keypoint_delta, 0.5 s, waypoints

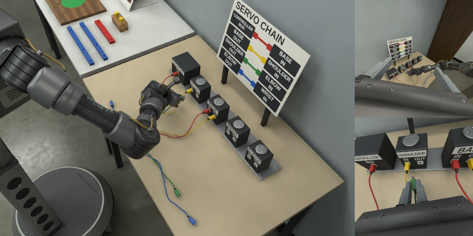R 13 1127 1007, 52 70 50, 69 1 -73, 13. L -399 545 1112, 91 29 -29, -32 6 -95, 110. Camera 1199, 0 78 62, 100 0 0

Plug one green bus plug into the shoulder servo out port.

R526512524536500462512499475 L500500501
